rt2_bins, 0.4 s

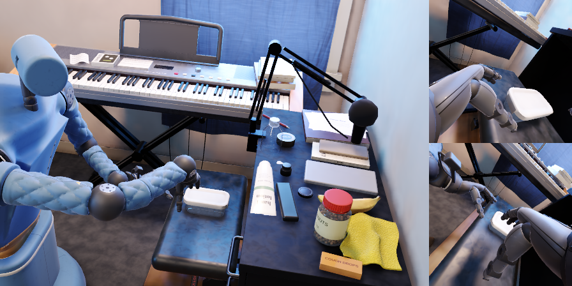R 650 102 624, -1 0 -100, 8 100 0, 96, tips 17 -20 118, 30 113 119, 6 114 121, -19 114 117. L 591 256 544, 89 -7 -45, -8 -100 1, 96, tips 17 13 122, 29 -106 123, 6 -107 125, -13 -40 67. Camera 798 -1119 1568, -4 86 -51, 99 8 6

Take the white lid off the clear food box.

0 127 128 114 128 126 128 0 128 128 128 128 128 128 128 128 128 128 128 128 128 128 114 129 126 128 0 128 128 128 128 128 128 128 128 128 128 128 128
